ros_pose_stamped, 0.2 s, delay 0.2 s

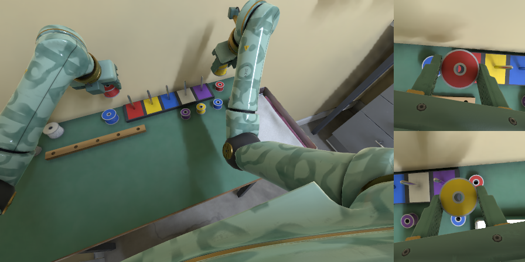R 588 -275 147, 49 8 -87, 15 -99 0, 48. L 618 91 146, 49 -7 -87, -14 -99 1, 49. Base. Head -20 57. Camera 146 -24 523, 51 -19 -84, -35 -94 0
right_pose: {position: {x: 0.5876, y: -0.2745, z: 0.1474}, orientation: {x: -0.963, y: -0.074, z: -0.258, w: 0.021}}
right_gripper: {position: 0.0477}
left_pose: {position: {x: 0.6178, y: 0.0911, z: 0.1459}, orientation: {x: 0.964, y: -0.065, z: 0.257, w: 0.021}}
left_gripper: {position: 0.0491}
base: {forward: 0.0000, left: 0.0000, turn_left: 0.000}
head: {pan: -0.353, tilt: 1.001}

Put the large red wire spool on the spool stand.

right_pose: {position: {x: 0.5829, y: -0.2398, z: 0.1471}, orientation: {x: -0.961, y: -0.091, z: -0.258, w: 0.027}}
right_gripper: {position: 0.0377}
left_pose: {position: {x: 0.6214, y: 0.0549, z: 0.1464}, orientation: {x: 0.962, y: -0.082, z: 0.260, w: 0.026}}
left_gripper: {position: 0.0391}
base: {forward: 0.0001, left: 0.0002, turn_left: 0.000}
head: {pan: -0.354, tilt: 1.001}
